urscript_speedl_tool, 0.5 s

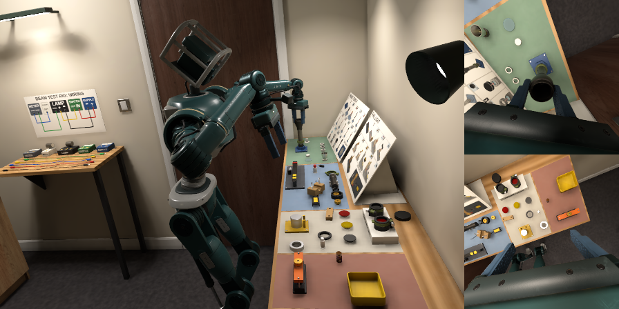R 93 360 1022, 27 96 -9, -31 0 -95, 110. L 302 551 1944, 0 100 0, -67 0 75, 45. Base. Camera 723, -5 34 94, 99 14 0

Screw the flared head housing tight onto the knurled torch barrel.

speedl(in_tool([0.000, 0.000, 0.000, 0.00, 0.00, 0.00]), a=5) # right
rq_move(0) # right
speedl(in_tool([0.000, -0.001, 0.000, 0.00, 0.01, 2.07]), a=5) # left
rq_move(170) # left
set_base([0.000, 0.000, 0.000])
